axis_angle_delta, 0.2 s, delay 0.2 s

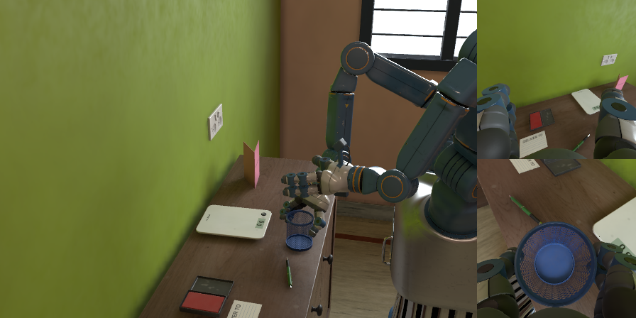R 446 25 876, 39 57 -73, 83 -56 0, 88, tips 0 -55 116, 15 55 118, -15 55 118. L 394 301 1191, 94 -32 -14, -32 -95 2, 115, tips 0 72 116, 15 -71 117, -15 -71 117. Camera 227 1443 1790, 25 -86 -44, -96 -26 -3

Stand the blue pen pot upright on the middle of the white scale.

right position: 0.0 0.0 0.0; gripper: 5.8; thumb: 0.0 1.4 0.0; index: 0.0 -1.3 0.0; middle: 0.0 -1.2 0.0
left position: 0.0 0.0 0.0
